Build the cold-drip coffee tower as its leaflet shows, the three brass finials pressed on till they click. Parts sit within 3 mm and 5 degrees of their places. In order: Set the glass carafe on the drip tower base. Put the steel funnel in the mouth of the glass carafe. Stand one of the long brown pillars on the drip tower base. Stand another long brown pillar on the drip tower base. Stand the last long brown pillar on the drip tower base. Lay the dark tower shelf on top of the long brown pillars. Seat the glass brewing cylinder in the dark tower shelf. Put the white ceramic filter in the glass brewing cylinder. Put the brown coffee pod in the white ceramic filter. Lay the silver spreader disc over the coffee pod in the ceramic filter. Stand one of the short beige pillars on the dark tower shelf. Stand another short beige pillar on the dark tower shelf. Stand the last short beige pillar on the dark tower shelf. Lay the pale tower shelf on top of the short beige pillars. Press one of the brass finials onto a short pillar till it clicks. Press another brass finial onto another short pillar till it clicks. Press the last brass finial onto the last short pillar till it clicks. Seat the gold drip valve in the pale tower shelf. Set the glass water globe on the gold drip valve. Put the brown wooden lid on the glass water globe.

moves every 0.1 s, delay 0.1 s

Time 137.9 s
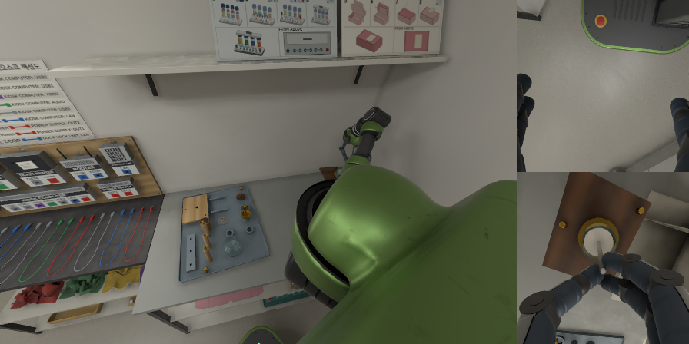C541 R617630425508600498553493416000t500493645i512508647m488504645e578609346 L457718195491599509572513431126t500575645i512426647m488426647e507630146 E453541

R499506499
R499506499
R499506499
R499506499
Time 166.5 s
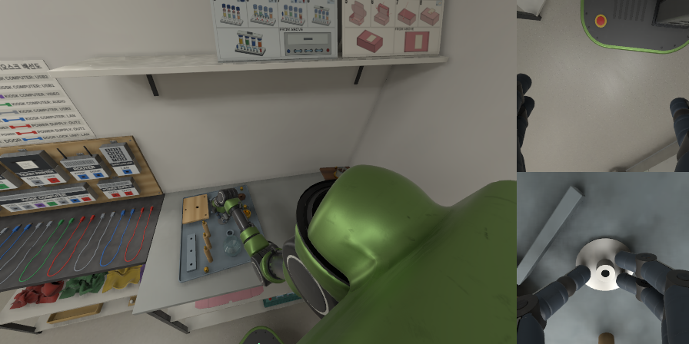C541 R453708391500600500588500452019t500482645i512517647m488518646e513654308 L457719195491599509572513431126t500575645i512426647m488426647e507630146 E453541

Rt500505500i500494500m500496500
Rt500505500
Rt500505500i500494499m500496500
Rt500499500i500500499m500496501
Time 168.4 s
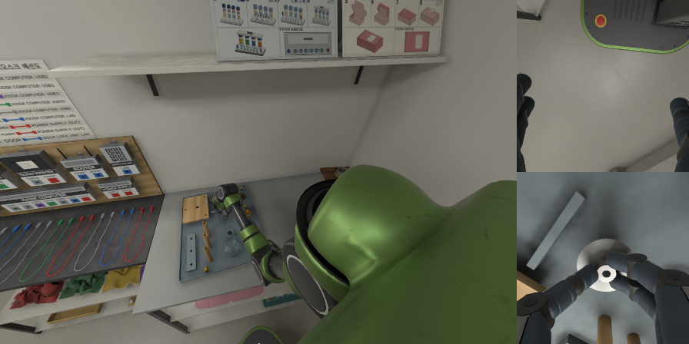C541 R455696391500600500587500452007t500488645i512512647m488513646e514654308 L457718195491599509572512431126t500575645i512426647m488426647e507630146 E453541

R545468509499505499500t500508497i500493498m500494498
R553473511499505499500i500492498
R557475512499506499500t500509496i500492497
R559476513500506500500m500493498
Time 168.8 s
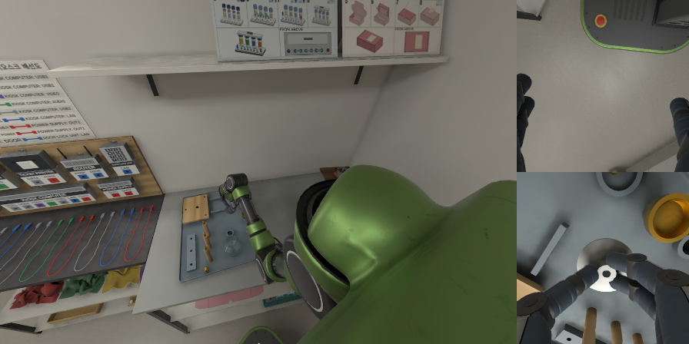C541 R471685394500600500584500446007t500488645i512512647m488513646e519655309 L457718195491599509572513431126t500575645i512426647m488426647e507630146 E453541

R559476513500506500500i500492497
R559476513500506499500t500508497
R558476513500506499500t500505498i500494498m500495498
R559475513500505499500t500506498i500493498
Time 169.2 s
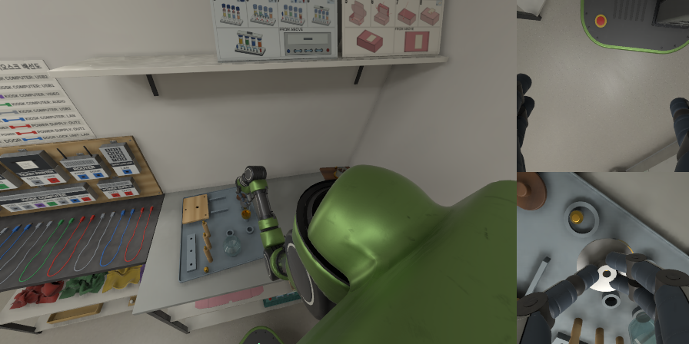C541 R492676399500600500580500440007t500488645i512511647m488513646e525655312 L457718195491599509572513431126t500575645i512426647m488426647e507630146 E453541

R559475513500505499500t500505498i500494498
R559476512499506499500
R559476512499506499500
R558476512500506499500t500506498
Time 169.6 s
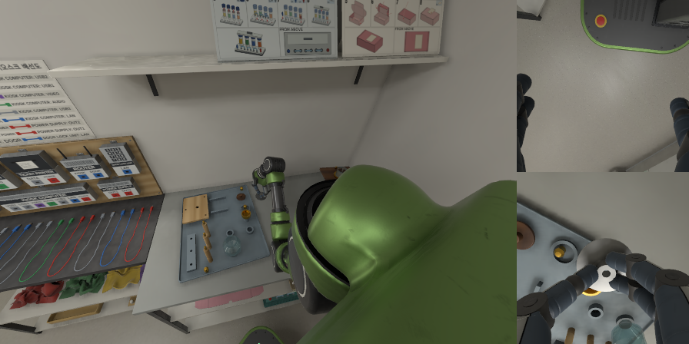C541 R513668403500600500576499435007t500488645i512511647m488513646e531652317 L457718195491599509572513431126t500575645i512426647m488426647e507630146 E453541

R558476512500506499500
R558476513500506499500
R559475513500506500500
R559475512500506500500
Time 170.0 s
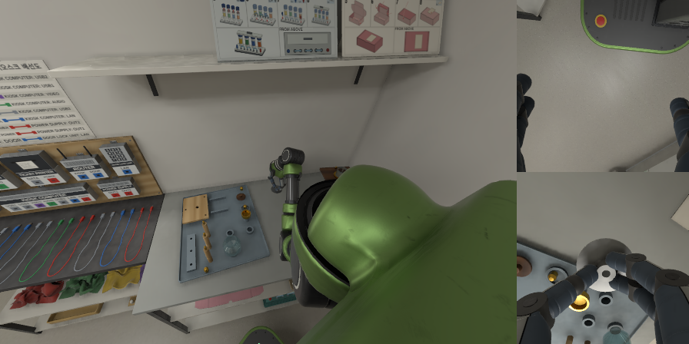C541 R533660408501600499571499430007t500488645i512511647m488513646e538648324 L457718195491599509572513431126t500575645i512426647m488426647e507630146 E453541

R559475512500505500500
R558475512500505499500
R558475512500506499500
R558476512500506499500
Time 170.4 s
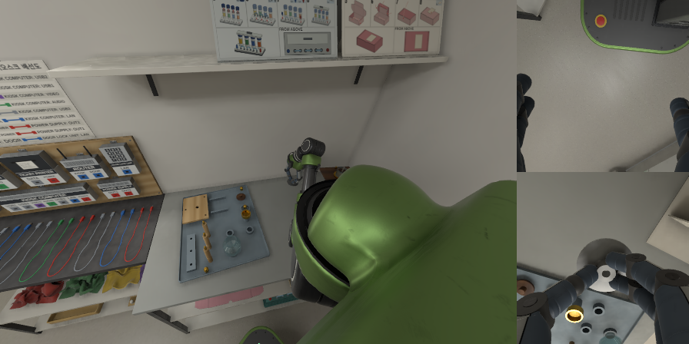C541 R554651413501600499566499425007t500488645i512511647m488513646e548642331 L457718195491599509572513431126t500575645i512426647m488426647e507630146 E453541

R558476512500506499500
R558475512500506499500
R558475513500506499500
R559475513500506500500
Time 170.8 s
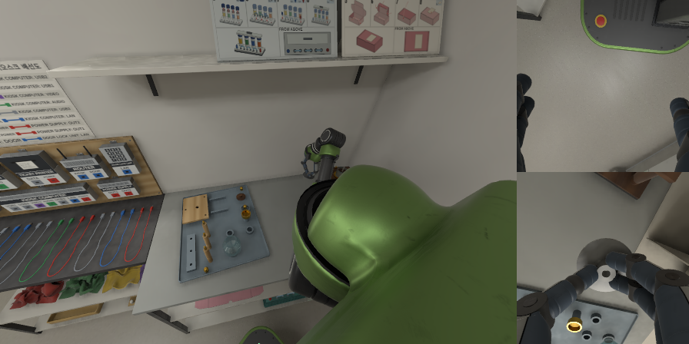C541 R575643417501600499560498420007t500488645i512511647m488513646e559633338 L457718195491599509572513431126t500575645i512426647m488426647e507630146 E453541

R558475512500506500500
R558475512500506499500
R557476512500505499500i500493497
R555477511500505499500t500508497i500492497m500494498
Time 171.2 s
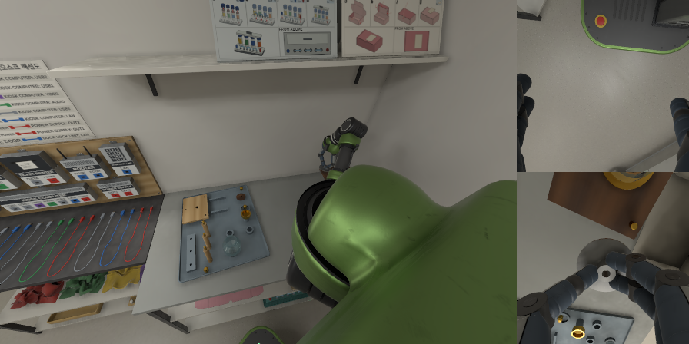C541 R596635422501600498554498416007t500488645i512511647m488513646e570620343 L457718195491599509572513431126t500575645i512426647m488426647e507630146 E453541

R549480510501505499500t500509497
R543486509501504499500i500492497
R534500507501503499500
R526513505500503499500
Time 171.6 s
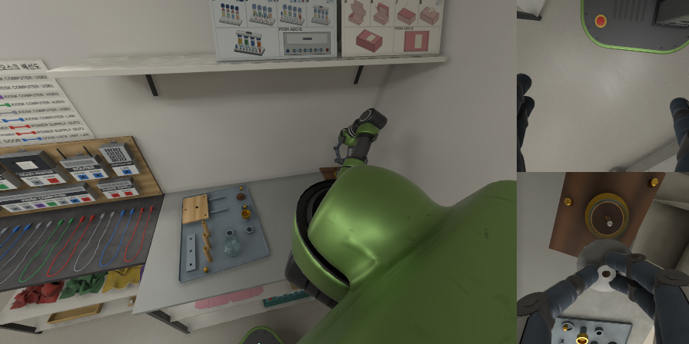C541 R613629425501600498550498413007t500488645i512511647m488513646e579608346 L457718194491599509572513431126t500575645i512426647m488426647e507630146 E453541

R515521503
R507522501t500507497
R502515500t500505498i500494498m500495498
R500507499501500500500
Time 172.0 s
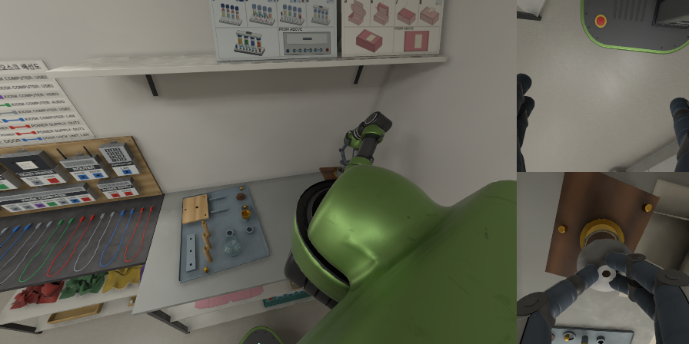C541 R619636427501600497548497412007t500488645i512511647m488513646e580608345 L457718195491599509572513431126t500575645i512426647m488426647e507630146 E453541

hold
hold
hold
hold
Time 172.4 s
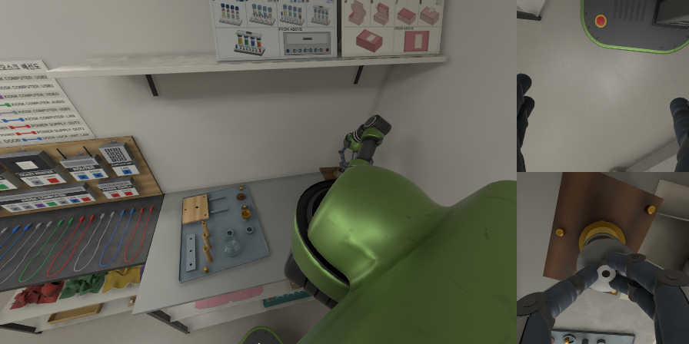C541 R619637427501600498548498412007t500488645i512511647m488512646e580609345 L457718194491599509572513431126t500575645i512426647m488426647e507630146 E453541

hold
R498499499
R497499499
hold
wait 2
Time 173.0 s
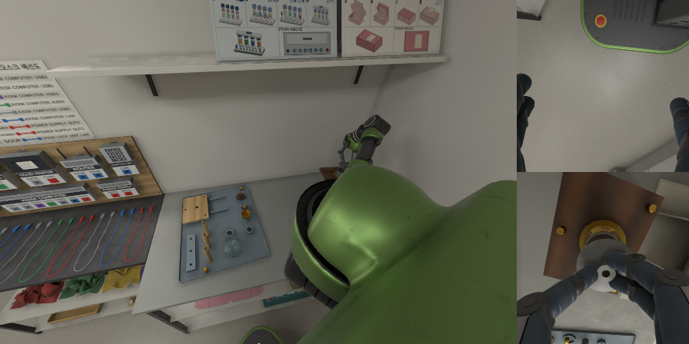C541 R618637427501600498548498412007t500488645i512511647m488512646e580609345 L457718195491599509572513431126t500575645i512426647m488426647e507630146 E453541

hold
R500500499502500499500
R500501499504500499500
R500502499504500499500
R499503499
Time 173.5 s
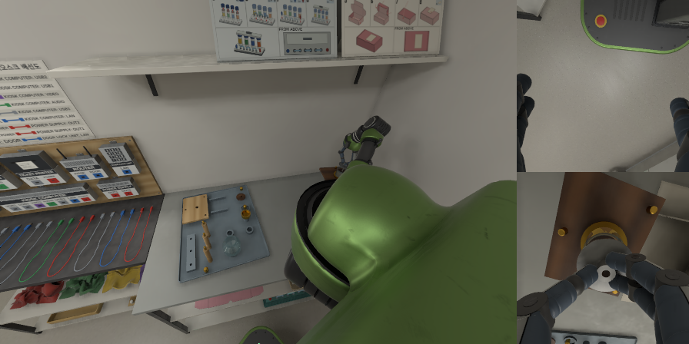C541 R618638427502600501548500412007t500488645i512511647m488512646e579612344 L457718194491599509572513431126t500575645i512426647m488426647e507630146 E453541

R499503499
R499503499
R499503499
R499503499
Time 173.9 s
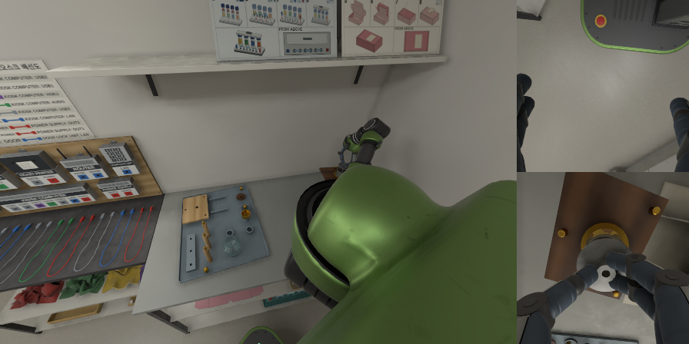C541 R618639427502600502548501412007t500488645i512511647m488512646e579613343 L457718195491599509572513431126t500575645i512426647m488426647e507630146 E453541

R499505499
R499506499
R499506499
R499506499
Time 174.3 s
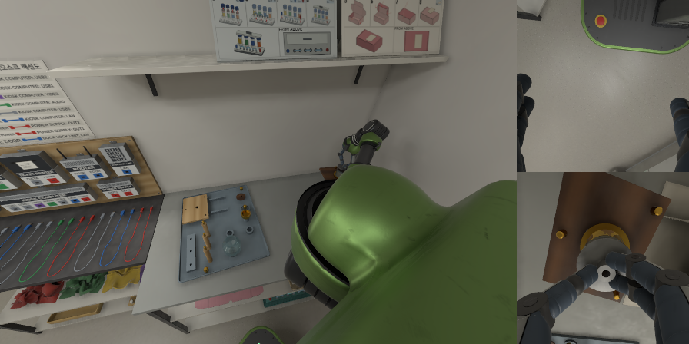C541 R618641427502600502548501412007t500488645i512511647m488512646e579613343 L457718195491599509572513431126t500575645i512426647m488426647e507630146 E453541

R499506499
R499506499
R500505499
R500505499
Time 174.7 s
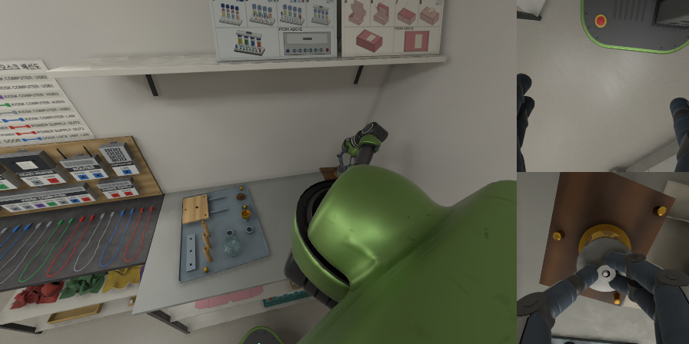C541 R618644427502600502548500412007t500488645i512511647m488512646e578614343 L457718195491599509572513431126t500575645i512426647m488426647e507630146 E453541

R500504499
R499503499
hold
hold
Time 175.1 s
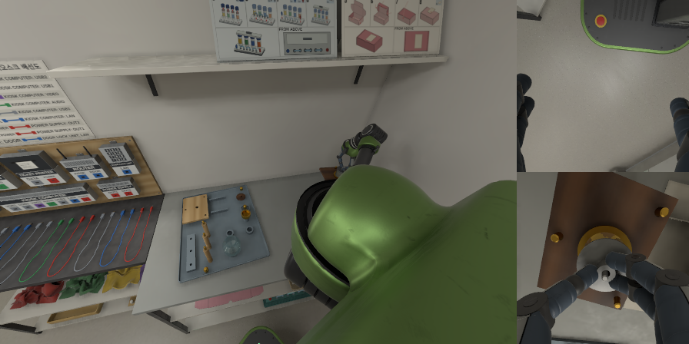C541 R618645427502600502548501412007t500488645i512511647m488512646e578615342 L457718194491599509572513431126t500575645i512426647m488426647e507630146 E453541

hold
R499498499t500503499i500497499m500498499
Rt500501500i500499500m500499500
Rt500498500i500502500m500502500
R499496499t500497500i500503500m500503500
R499487499t500496500i500504500m500504500
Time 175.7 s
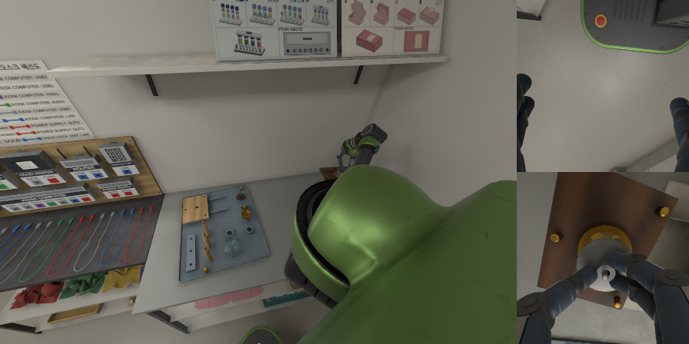C541 R618645427502600502548501412010t500486646i512513647m488514646e578615342 L457718195491599509572513431126t500575645i512426647m488426647e507630146 E453541

R498477499t500501500i500500499m500499500
R492468497501499500500t500493500i500508500m500508500
R484467494501498500500t500489500i500512500m500511501
R472475490501496500500i500511500m500510500
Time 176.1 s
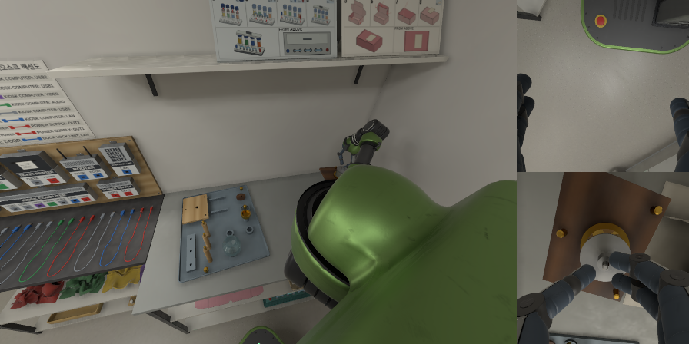C541 R617637426502600503548501412018t500482646i512517647m488518646e578614343 L457718194491599509572513431126t500575645i512426647m488426647e507630146 E453541

R462487486500495500500
R452499483500494500500m500502500
R444505480501494500500
R439508478501493500500
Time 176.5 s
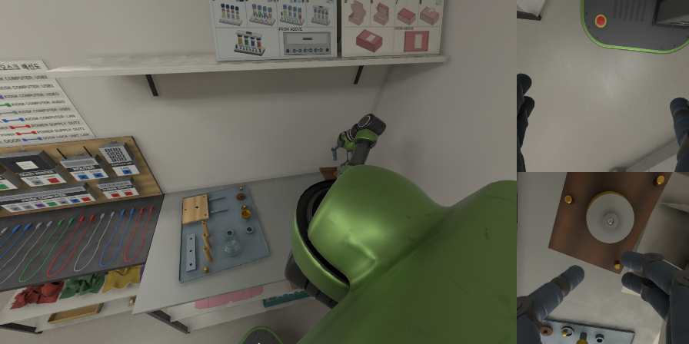C541 R604633422503600504554502416035t500473646i512526647m488525646e571623341 L457718195491599509572513431126t500575645i512426647m488426647e507630146 E453541

R437509477501492500500
R436509477501492501500
R436509477501492501500
R436509477501493501500
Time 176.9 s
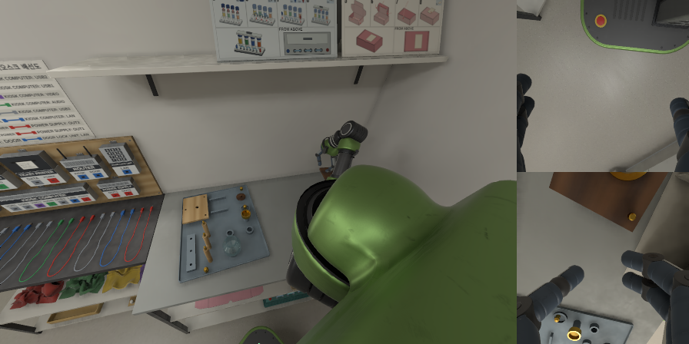C541 R582636414503600506561503421036t500473646i512526647m488526647e560635335 L457718194491599509572513431126t500575645i512426647m488426647e507630146 E453541

R436510477501492500500
R436510477500492500500
R436509477500492501500
R436509477501493501500
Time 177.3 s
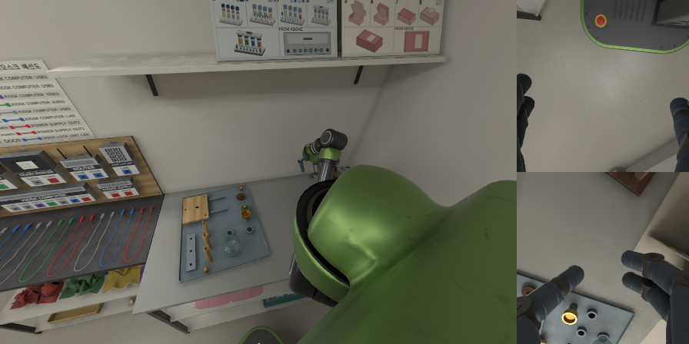C541 R559640407502600508568504427036t500473646i512526647m488526647e549644329 L457718195491599509572513431126t500575645i512426647m488426647e507630146 E453541

R437509477501493501500
R437509477501492501500
R437508477501492501500
R436508477501492501500
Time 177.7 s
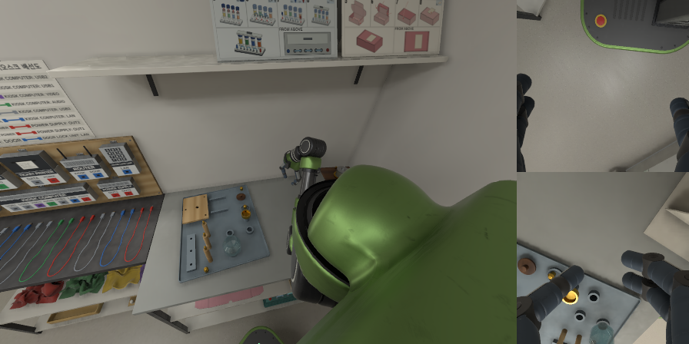C541 R537643399501600509575506434036t500473646i512526647m488526647e539650321 L457718195491599509572513431126t500575645i512426647m488426647e507630146 E453541

R436508477501492501500
R436509477501492501500
R437509477502492501500
R437509477502493501500
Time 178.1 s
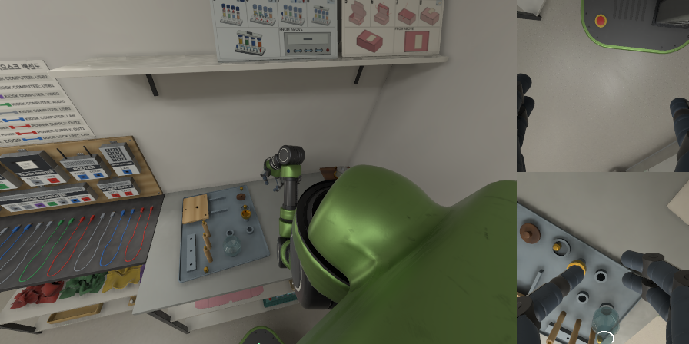C541 R515646392499599511581507441036t500473646i512526647m488526647e530654314 L457718195491599509572513431126t500575645i512426647m488426647e507630146 E453541

R437509477501493501500
R437509477501492501500
R437509477501492501500
R437509477502492501500
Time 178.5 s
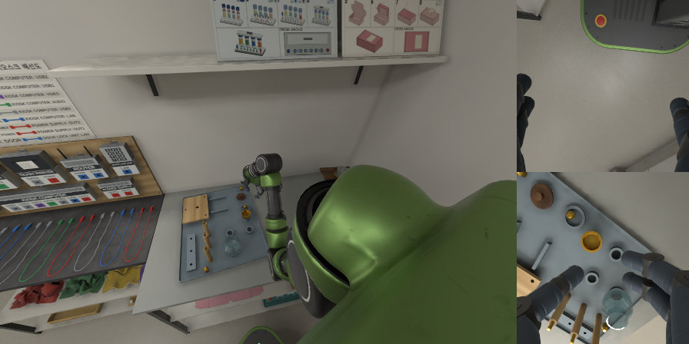C541 R492650384498599512586508449036t500473646i512526647m488526647e523656308 L457718195491599509572513431126t500575645i512426647m488426647e507630146 E453541

R437509477502492501500
R437509476501492501500
R438509476501492501500
R438508477501493502500
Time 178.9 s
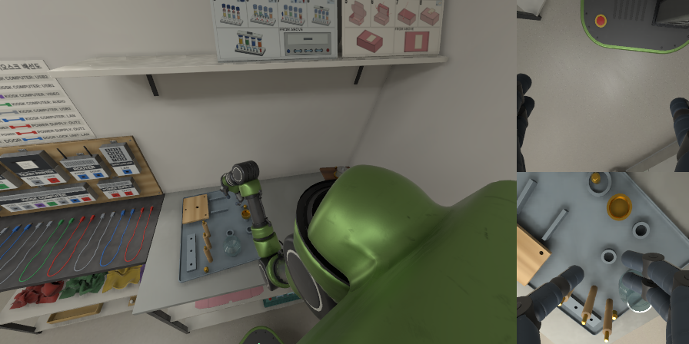C541 R470653377496599514590509458036t500473646i512526647m488526647e517657304 L457718195491599509572513431126t500575645i512426647m488426647e507630146 E453541

R438509478501493502500
R442510479501493502500
R448514481501493501500
R459523485501494501500
